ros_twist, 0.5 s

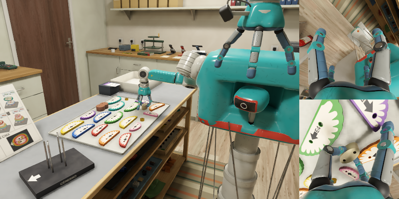R -219 -616 32, -1 0 -100, -2 100 0, 25, tips 0 -18 122, 89 0 115, 0 21 122, -90 0 114. L 418 -19 457, 0 0 -100, 0 -100 0, 126, tips 0 73 123, 73 0 123, 0 -73 123, -73 0 123. Base. Camera 933 -16 550, -84 -41 -35, -44 90 1

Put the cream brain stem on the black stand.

right_twist: {linear: {x: 0.010, y: -0.004, z: 0.049}, angular: {x: 0.00, y: 0.00, z: 0.00}}
right_gripper: {position: 0.010}
right_thumb: {thumb_x: 0.000, thumb_y: 0.002, thumb_z: -0.002}
right_index: {index_x: -0.015, index_y: 0.000, index_z: 0.009}
right_middle: {middle_x: 0.000, middle_y: -0.002, middle_z: -0.002}
right_ring: {ring_x: 0.014, ring_y: 0.000, ring_z: 0.009}
left_twist: {linear: {x: 0.000, y: 0.000, z: 0.000}, angular: {x: 0.00, y: 0.00, z: 0.00}}
left_gripper: {position: 0.126}
left_thumb: {thumb_x: 0.000, thumb_y: 0.000, thumb_z: 0.000}
left_index: {index_x: 0.000, index_y: 0.000, index_z: 0.000}
left_middle: {middle_x: 0.000, middle_y: 0.000, middle_z: 0.000}
left_ring: {ring_x: 0.000, ring_y: 0.000, ring_z: 0.000}
cmd_vel: {linear: {x: 0.000, y: 0.000}, angular: {z: 0.000}}
